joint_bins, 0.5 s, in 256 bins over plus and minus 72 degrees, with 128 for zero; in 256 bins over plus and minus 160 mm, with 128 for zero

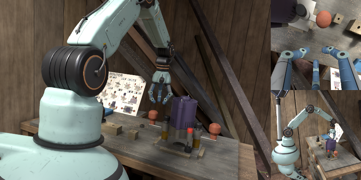R joints 20 35 84 3 54 -84, 522 -198 190, 0 0 -100, 47 88 0, 40, tips 0 -28 147, 24 14 147, -24 14 147. Torso joints 277. Base. Camera -511 -214 422, 97 13 -18, 15 -98 9

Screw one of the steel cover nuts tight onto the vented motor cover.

110 132 123 92 130 157 75 128 127 128 128 129 128 127 128 128 128 128 128 128
